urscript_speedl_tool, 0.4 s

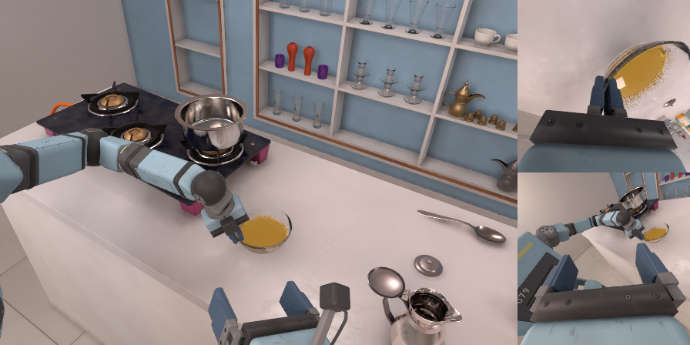R -3 452 318, -41 7 91, 87 34 36, 94. L -55 746 721, 30 95 11, 89 -32 32, 6. Camera 1662, 0 61 79, 100 0 0

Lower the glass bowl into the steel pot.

speedl(in_tool([0.000, 0.000, 0.000, 0.00, 0.00, 0.00]), a=5) # right
rq_move(0) # right
speedl(in_tool([-0.001, 0.010, -0.030, 0.00, 0.00, 0.00]), a=5) # left
rq_move(255) # left
